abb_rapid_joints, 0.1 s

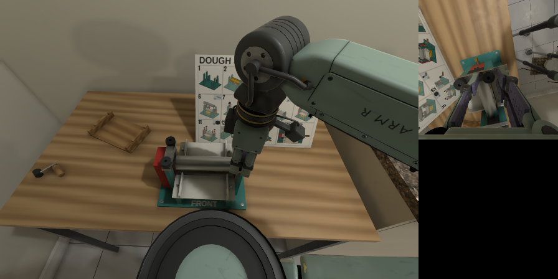R joints 99 112 -54 141 -49 93 157, 449 -68 985, -1 0 -100, -96 28 1, 35. Torso joints 618. Base. Head 2 52. Camera 231 2 1340, 62 2 -79, 3 -100 0
MoveAbsJ [99.1,111.6,-53.9,141.3,-48.5,93.5,157.0], vmax, fine, tool0;
g_MoveTo 35.3;
Set_torso [617.8];
Set_base [0.0,0.0,0.0];
Set_head [1.6,52.0];

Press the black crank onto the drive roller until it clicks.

MoveAbsJ [96.3,111.6,-50.3,138.4,-45.8,97.2,156.3], vmax, fine, tool0;
Set_torso [616.7];
Set_base [0.2,-0.1,0.0];
